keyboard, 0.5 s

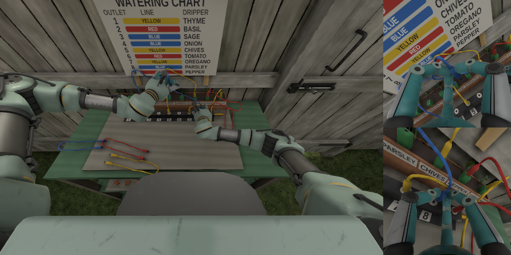R 64 545 553, 3 35 93, 100 -6 -2, 5, tips 0 -21 145, 5 1 147, -5 2 146. L -111 338 530, 26 16 95, 96 2 -27, 7, tips 0 24 131, 5 1 132, -5 0 131. Base. Head 0 53. Camera 632, 0 80 60, 100 0 0

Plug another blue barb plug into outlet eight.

R> z41 L> f1 z13
